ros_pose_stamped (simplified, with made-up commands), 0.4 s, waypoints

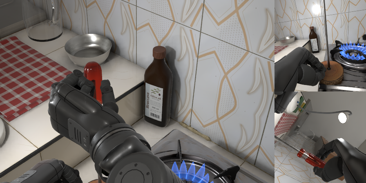R 716 140 284, 88 48 -2, -48 87 3, 17, tips 16 30 124, 24 63 125, 7 63 126, -10 43 56, -22 41 51. L 690 167 31, 49 -42 -76, -87 -32 -38, 0, tips 14 -42 123, 22 -51 126, 4 -50 125, -13 -51 122, -28 -53 109. Base. Camera 387 -188 626, 63 47 -61, 60 -80 0
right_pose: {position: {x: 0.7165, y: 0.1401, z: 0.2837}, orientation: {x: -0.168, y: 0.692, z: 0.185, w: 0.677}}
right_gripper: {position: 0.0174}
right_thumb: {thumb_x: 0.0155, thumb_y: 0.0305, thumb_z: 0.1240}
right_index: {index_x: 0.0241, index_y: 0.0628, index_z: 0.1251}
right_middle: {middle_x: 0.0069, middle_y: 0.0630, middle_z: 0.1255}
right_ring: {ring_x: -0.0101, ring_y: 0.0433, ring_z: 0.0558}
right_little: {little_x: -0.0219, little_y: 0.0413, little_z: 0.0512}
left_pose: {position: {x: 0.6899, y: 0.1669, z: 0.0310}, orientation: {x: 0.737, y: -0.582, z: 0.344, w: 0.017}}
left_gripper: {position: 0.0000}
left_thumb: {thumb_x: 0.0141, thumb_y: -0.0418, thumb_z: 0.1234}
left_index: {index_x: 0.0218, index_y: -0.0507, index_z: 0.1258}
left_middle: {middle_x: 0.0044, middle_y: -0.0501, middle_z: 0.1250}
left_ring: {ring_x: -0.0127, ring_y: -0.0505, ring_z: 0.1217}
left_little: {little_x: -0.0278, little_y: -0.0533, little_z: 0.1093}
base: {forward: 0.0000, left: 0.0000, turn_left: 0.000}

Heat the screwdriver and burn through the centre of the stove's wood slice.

right_pose: {position: {x: 0.7165, y: 0.1413, z: 0.2813}, orientation: {x: -0.168, y: 0.693, z: 0.185, w: 0.677}}
right_gripper: {position: 0.0024}
right_thumb: {thumb_x: 0.0179, thumb_y: 0.0557, thumb_z: 0.1149}
right_index: {index_x: 0.0214, index_y: 0.0504, index_z: 0.1206}
right_middle: {middle_x: 0.0059, middle_y: 0.0503, middle_z: 0.1204}
left_pose: {position: {x: 0.6894, y: 0.1667, z: 0.0266}, orientation: {x: 0.738, y: -0.581, z: 0.341, w: 0.019}}
left_thumb: {thumb_x: 0.0143, thumb_y: -0.0439, thumb_z: 0.1228}
left_index: {index_x: 0.0209, index_y: -0.0482, index_z: 0.1253}
